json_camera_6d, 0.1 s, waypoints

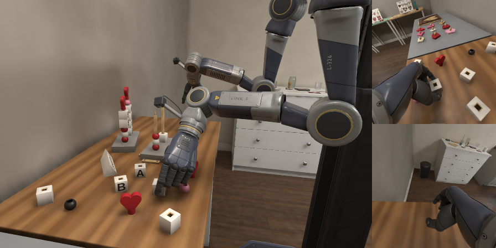R 6 -119 1122, -37 81 46, 54 -22 81, 27, tips 15 17 124, 15 76 126, 6 43 74, -10 40 66, -21 39 60. L -64 148 553, -41 87 28, 5 -28 96, 19, tips 15 -23 124, 15 -72 125, 7 -44 74, -10 -40 66, -21 -39 59. Base. Camera 321, 2 -96 -28
{"right": {"position": [0.006, -0.119, 1.122], "rotation": [-0.759, -0.548, 0.351, 0.537, -0.222, 0.814], "gripper": 0.027, "thumb": [0.015, 0.017, 0.124], "index": [0.015, 0.076, 0.126], "middle": [0.006, 0.043, 0.074], "ring": [-0.010, 0.040, 0.066], "little": [-0.021, 0.039, 0.060]}, "left": {"position": [-0.064, 0.148, 0.553], "rotation": [-0.910, -0.409, -0.067, 0.054, -0.278, 0.959], "gripper": 0.019, "thumb": [0.015, -0.023, 0.124], "index": [0.015, -0.072, 0.125], "middle": [0.007, -0.044, 0.074], "ring": [-0.010, -0.040, 0.066], "little": [-0.021, -0.039, 0.059]}, "base": [0.000, 0.000, 0.000]}

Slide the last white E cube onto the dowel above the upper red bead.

{"right": {"position": [0.006, -0.119, 1.122], "rotation": [-0.759, -0.548, 0.351, 0.537, -0.222, 0.814], "gripper": 0.027, "thumb": [0.015, 0.017, 0.124], "index": [0.015, 0.076, 0.126], "middle": [0.006, 0.043, 0.074], "ring": [-0.010, 0.041, 0.065], "little": [-0.021, 0.039, 0.060]}, "left": {"position": [-0.064, 0.148, 0.552], "rotation": [-0.910, -0.410, -0.053, 0.071, -0.281, 0.957], "gripper": 0.015, "thumb": [0.015, -0.027, 0.124], "index": [0.015, -0.070, 0.125], "middle": [0.007, -0.044, 0.074], "ring": [-0.010, -0.040, 0.066], "little": [-0.021, -0.039, 0.059]}, "base": [0.000, 0.000, 0.000]}
